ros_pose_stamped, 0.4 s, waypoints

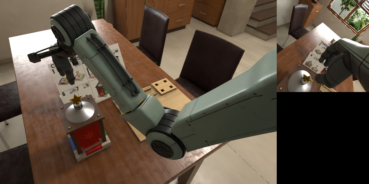R 216 592 418, 3 5 -100, 55 83 6, 36, tips 19 29 148, 31 85 150, 7 83 149, -13 49 76. Base. Camera -152 191 809, 68 26 -69, 37 -93 1
pose: {position: {x: 0.2157, y: 0.5923, z: 0.4177}, orientation: {x: 0.287, y: 0.957, z: 0.029, w: 0.009}}
gripper: {position: 0.0359}
thumb: {thumb_x: 0.0194, thumb_y: 0.0294, thumb_z: 0.1484}
index: {index_x: 0.0308, index_y: 0.0853, index_z: 0.1496}
middle: {middle_x: 0.0074, middle_y: 0.0835, middle_z: 0.1495}
ring: {ring_x: -0.0133, ring_y: 0.0494, ring_z: 0.0756}
base: {forward: 0.0000, left: 0.0000, turn_left: 0.000}

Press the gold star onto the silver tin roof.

pose: {position: {x: 0.2156, y: 0.5922, z: 0.4348}, orientation: {x: 0.287, y: 0.958, z: 0.026, w: 0.010}}
gripper: {position: 0.0399}
thumb: {thumb_x: 0.0195, thumb_y: 0.0270, thumb_z: 0.1484}
index: {index_x: 0.0305, index_y: 0.0858, index_z: 0.1497}
middle: {middle_x: 0.0077, middle_y: 0.0857, middle_z: 0.1495}
ring: {ring_x: -0.0136, ring_y: 0.0489, ring_z: 0.0791}
base: {forward: 0.0002, left: 0.0000, turn_left: 0.000}
